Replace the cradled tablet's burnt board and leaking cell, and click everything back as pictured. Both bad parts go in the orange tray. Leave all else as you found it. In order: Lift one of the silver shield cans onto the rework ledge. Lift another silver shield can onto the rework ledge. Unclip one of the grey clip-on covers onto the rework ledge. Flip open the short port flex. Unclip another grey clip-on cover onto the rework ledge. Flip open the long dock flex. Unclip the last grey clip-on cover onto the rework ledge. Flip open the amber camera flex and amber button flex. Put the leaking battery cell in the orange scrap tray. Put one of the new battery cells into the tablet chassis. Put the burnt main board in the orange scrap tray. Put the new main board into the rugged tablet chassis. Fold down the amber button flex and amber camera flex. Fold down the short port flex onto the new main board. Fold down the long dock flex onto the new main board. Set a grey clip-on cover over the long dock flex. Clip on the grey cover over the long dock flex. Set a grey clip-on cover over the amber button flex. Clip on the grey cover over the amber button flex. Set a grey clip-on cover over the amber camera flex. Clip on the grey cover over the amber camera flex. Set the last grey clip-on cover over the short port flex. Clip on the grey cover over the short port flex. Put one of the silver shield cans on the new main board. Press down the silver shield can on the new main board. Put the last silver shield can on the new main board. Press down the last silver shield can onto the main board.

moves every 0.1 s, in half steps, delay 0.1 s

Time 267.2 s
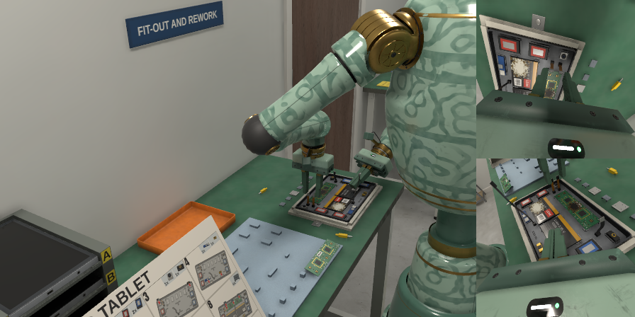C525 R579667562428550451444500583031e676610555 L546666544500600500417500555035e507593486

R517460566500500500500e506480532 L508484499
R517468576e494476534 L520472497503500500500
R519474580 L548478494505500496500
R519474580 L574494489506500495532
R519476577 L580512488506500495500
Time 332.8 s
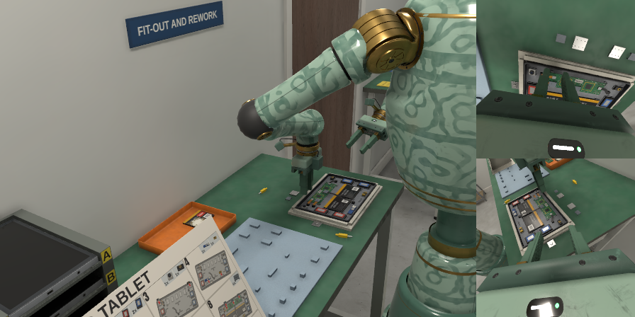C525 R588653595429550451443500582050e669596571 L539668555500600500556500583024e505587497

L438514535
L463522522
L487524507
L500518500
L501508498
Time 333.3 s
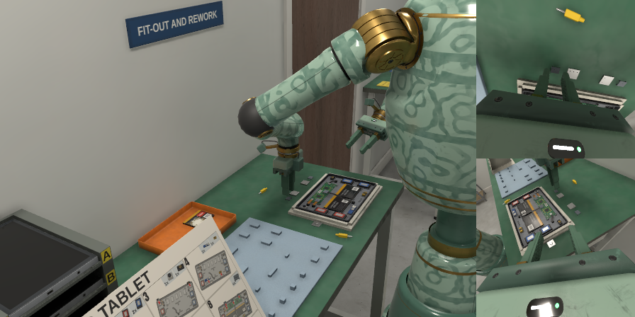C525 R588654595429550451443500582050e669596571 L530673560500600500556500583024e506587499

hold
hold
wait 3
L500514500
L500526500
L500522500
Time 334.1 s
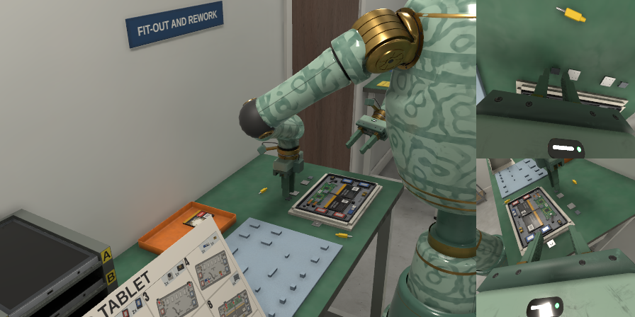C525 R588653595429550451443500582050e669596571 L530676560500600500555500583024e507589499

L500512500
hold
hold
L501500498500500500497
L500500500500500500496
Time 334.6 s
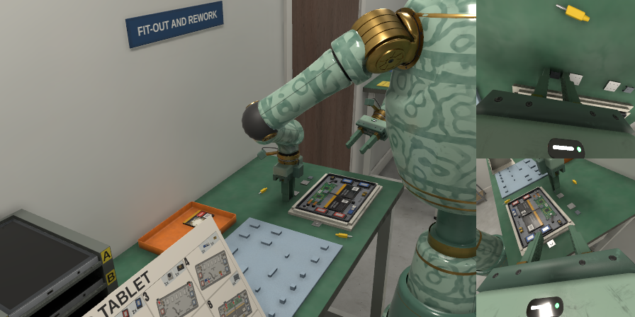C525 R588653595429550451443500582050e669596571 L530678560500600500556500583021e508590500

L500500500500500500497
hold
L501500498500500500497
hold
hold
hold
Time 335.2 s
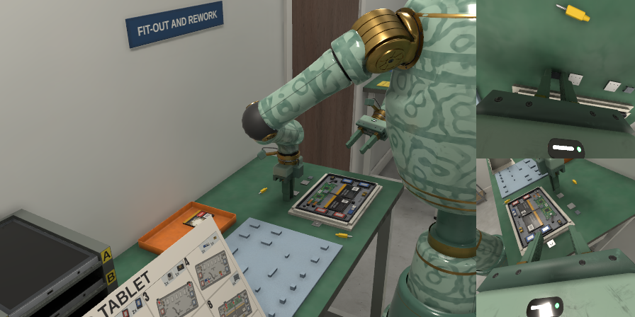C525 R588654595429550451443500582050e669596571 L530678560500600500556500583018e508590500

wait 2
L500480500
L502462497
L523456487
L546462472
L566476463
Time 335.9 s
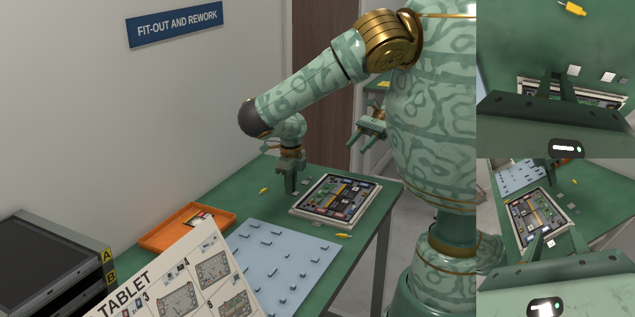C525 R588654595429550451443500582050e669596571 L535670557500600500556500583018e505587497

L572492459
L557506468
L533514480
L517512491
L508506496
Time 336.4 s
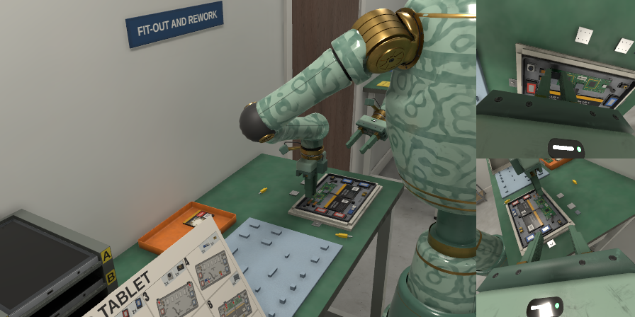C525 R588653595429550451443500582050e669596571 L547671550500600500556500583018e507590496

hold
hold
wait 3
L501506498
L500512497
L500510497
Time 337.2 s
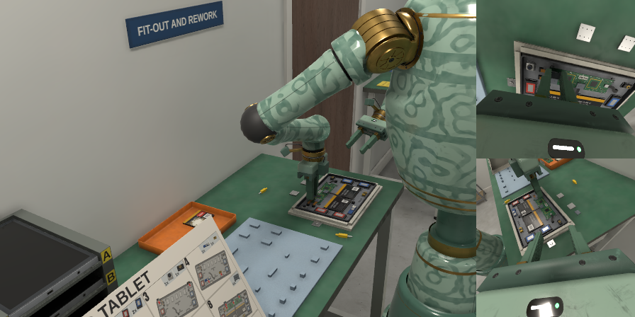C525 R588654595429550451443500582050e669596571 L547673550500600500556500583018e507590496

L500506500
hold
L501502498500500500506
hold
L500500500
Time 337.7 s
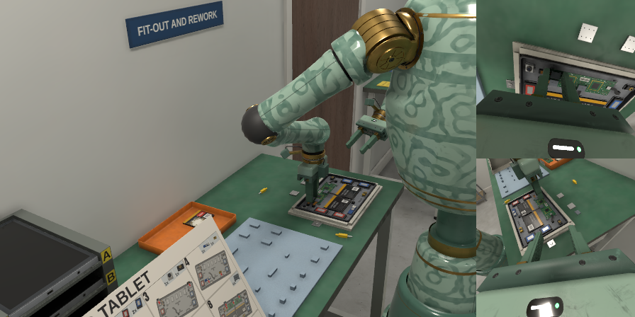C525 R588654595429550451443500582050e669596571 L547674550500600500556500583024e507591496

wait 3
L500492500
L500484500
L500486500
L500494500500500500476
L500500500
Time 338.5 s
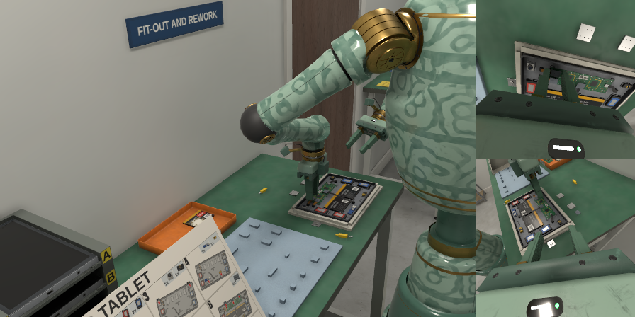C525 R588653595429550451443500582050e669596571 L547672550500600500556500583024e507590496

L500504500
L500508500
L500510500
L501506498
hold
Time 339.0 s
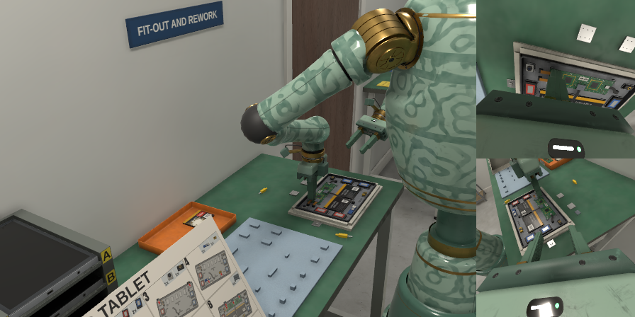C525 R588653595429550451443500582050e669596571 L547673550500600500556500583000e507590496

hold
L501510498
L501516498
L501518498
L501518498
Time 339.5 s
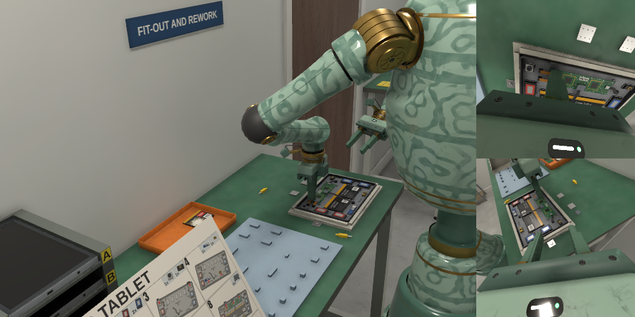C525 R588653595429550451443500582050e669596571 L547673550500600500556500583000e507590496

hold
hold
hold
L500498500
L501478506
L505470539
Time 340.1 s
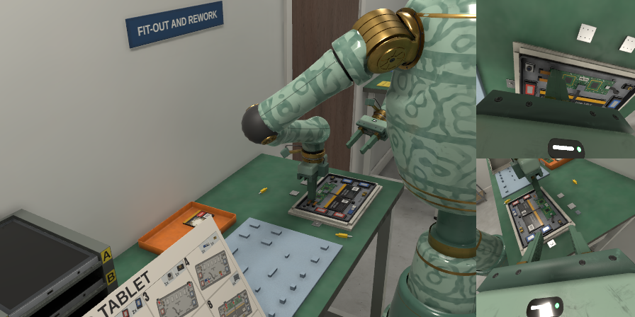C525 R588654595429550451443500582050e669596571 L547673550500600499556501583000e507590497

L510474576502500501524
L514486597
L514494604500500500500
L512498603
L513500601
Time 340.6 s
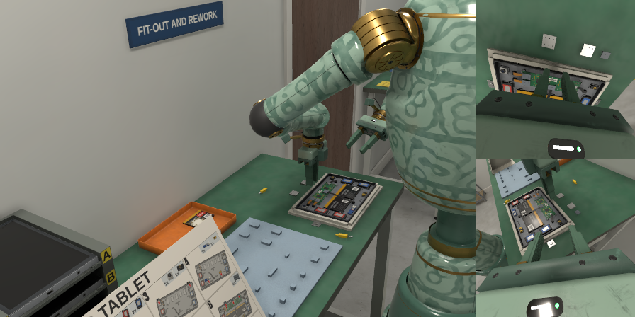C525 R588654595429550451443500582050e669596571 L550668572500600499556501583024e516592514

L515502599
L512506593
L507518560
L502530524
L500524503
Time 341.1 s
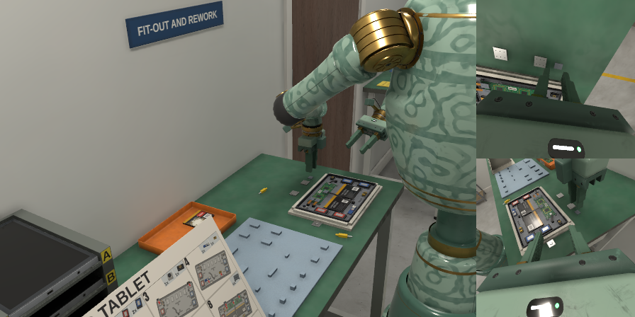C525 R588654596429550451443500582050e669596571 L553671593500600499556501583024e531593529

L498512499
hold
hold
L501500498
hold
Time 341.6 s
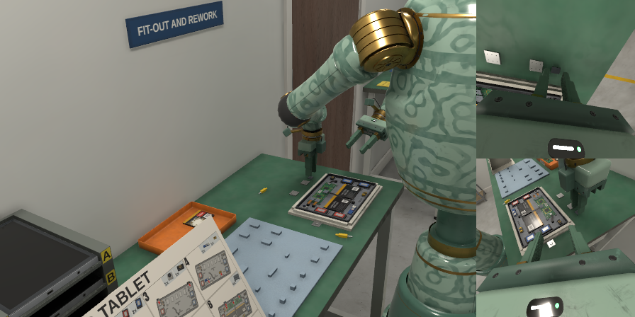C525 R588654595429550451443500582050e669596571 L553674594500600500556500583024e531594529

hold
hold
L500512500500498500500
L500524500
L500522500
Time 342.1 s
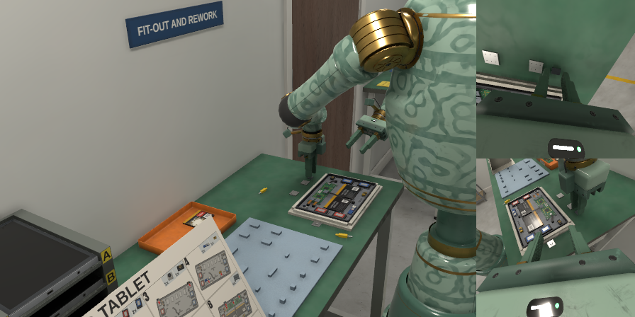C525 R588653595429550451443500582050e669596571 L553677593500600500555500584024e533594529

L500512500
L500504500
hold
L498500499
L500500500500500500497
hold
